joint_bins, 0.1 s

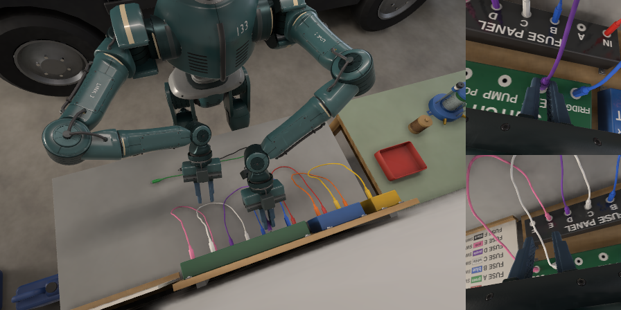R joints 95 36 -118 129 -147 84 -64, 451 -142 985, 70 -12 -71, 17 99 0, 26. L joints 106 7 -124 92 -127 60 -76, 584 8 1016, 72 2 -69, 0 100 2, 11. Torso joints 460. Base. Camera 639 -160 1760, -36 17 -92, 31 95 5

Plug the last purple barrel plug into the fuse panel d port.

128 128 128 128 128 128 128 60 127 128 128 125 128 125 126 0 128 128 128 128
